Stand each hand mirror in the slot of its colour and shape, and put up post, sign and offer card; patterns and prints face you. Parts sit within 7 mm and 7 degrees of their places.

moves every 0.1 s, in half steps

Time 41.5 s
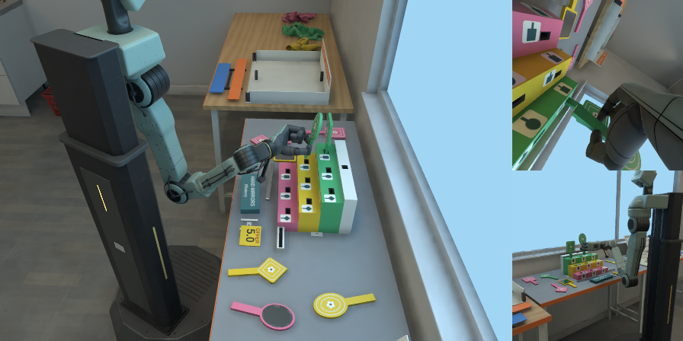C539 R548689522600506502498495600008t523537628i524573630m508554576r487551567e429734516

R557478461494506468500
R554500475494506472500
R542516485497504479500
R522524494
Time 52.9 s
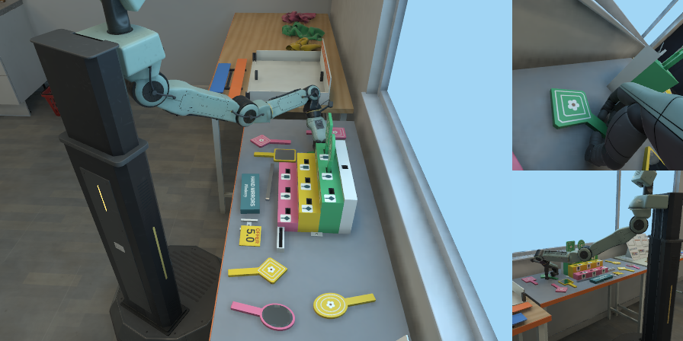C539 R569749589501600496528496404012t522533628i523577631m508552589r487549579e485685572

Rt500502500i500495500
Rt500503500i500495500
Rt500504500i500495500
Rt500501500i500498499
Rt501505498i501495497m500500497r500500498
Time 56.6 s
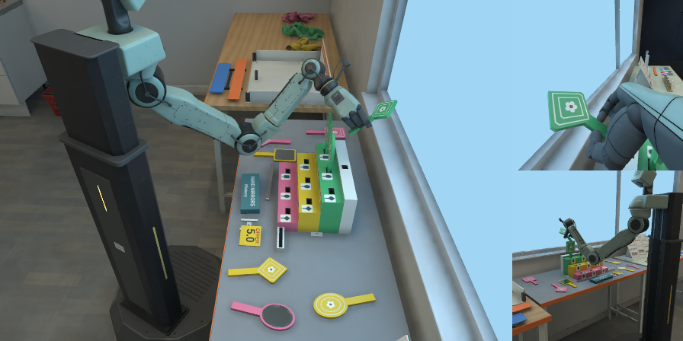C539 R592673525570571497507489401008t522537629i524573630m508554576r487551567e488699541

R476494396506504475500
R469498400505504473500
R463500400506508471500
R456506406507510468500
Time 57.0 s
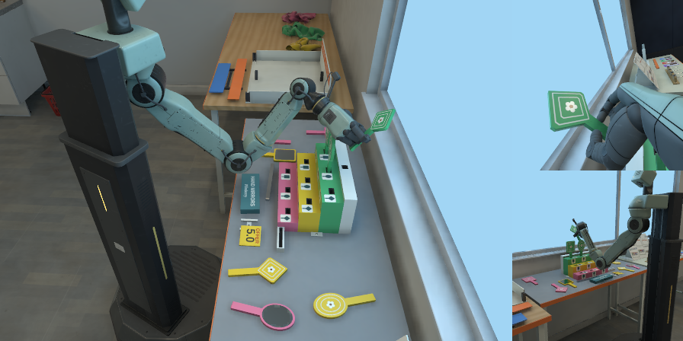C539 R586671502583556497501494400008t522537629i524573630m508554576r487551567e479710528

R451510413506510466500
R448516425504510465500
R448520440501512464500
R449526457501512464500
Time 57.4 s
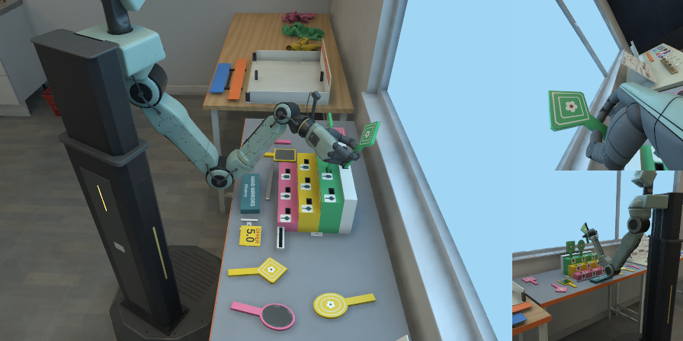C539 R575674485594532492492498400008t522537629i524573630m508554576r487551567e463722521

R452532474498510463500
R455542492497506464500
R458554509495502465500
R469564519494498472500
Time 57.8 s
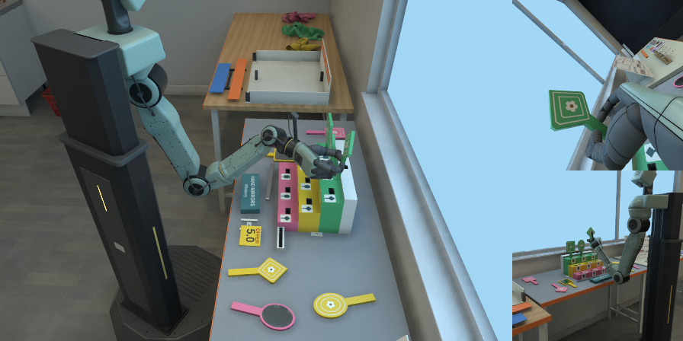C539 R565682482599505488488499401008t522537629i524573630m508554576r487551567e441731521

R482566524495494480500
R493552519498494490500
R498534510
R501514502
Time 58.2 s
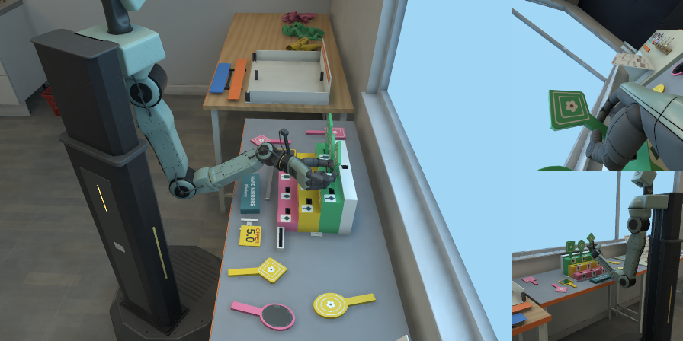C539 R563693486600496491491497400008t522537629i524572630m508554576r487551567e430734522

R500502500
hold
R500500500
R500500500500498500500
R497500499498498501500
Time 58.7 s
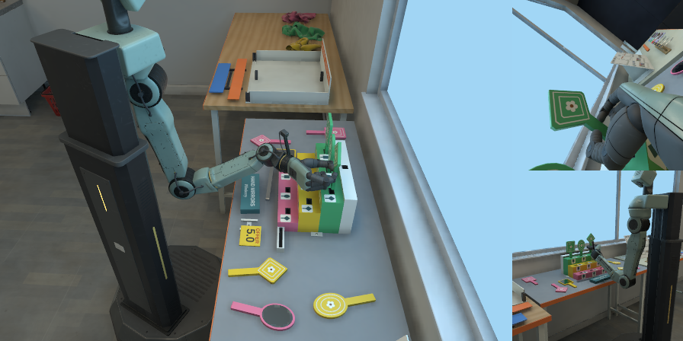C539 R563693486600496492492497400008t522537629i524572630m508554576r487551567e430734522

R497502497496498502500
R497508499
R498516501
R500520500
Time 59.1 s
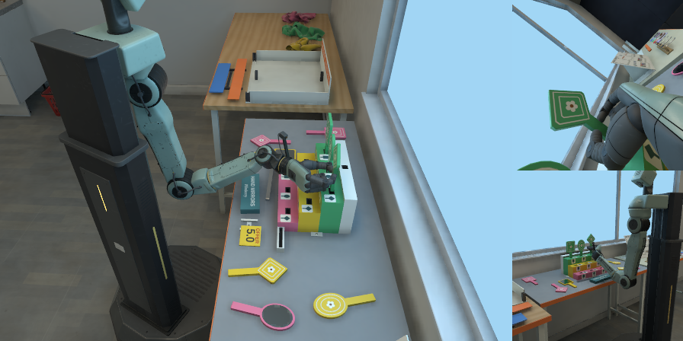C539 R562695486600497493493496400008t522537629i524572630m508554576r487551567e428734522

R500520500
R500512500
hold
R500500500
hold
Rt501511495i502490496r500501500
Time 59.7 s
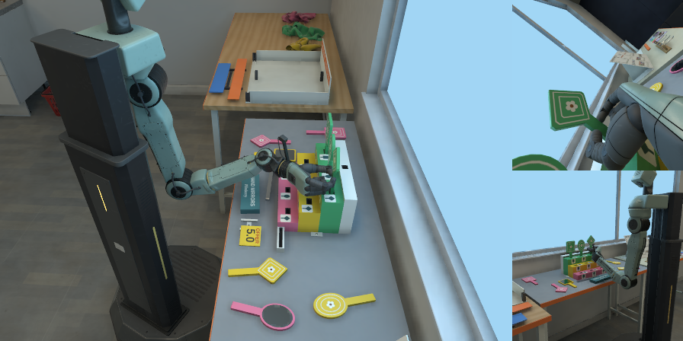C539 R562698486600497493493496400008t522537629i524572630m508554576r487551567e427734522

R500506500500500509500
R498512501500500520500
R498514501499500527500
R500514500501500530500
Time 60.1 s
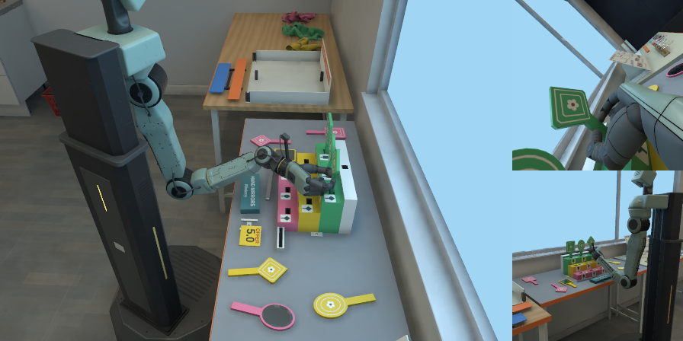C539 R562701486599510493493495400008t522537629i525572631m508554576r487552567e428734522

R500512500502500532500
R498512501502500532500
R498510501501500530500
R500508500501500530500t501508496i501492497
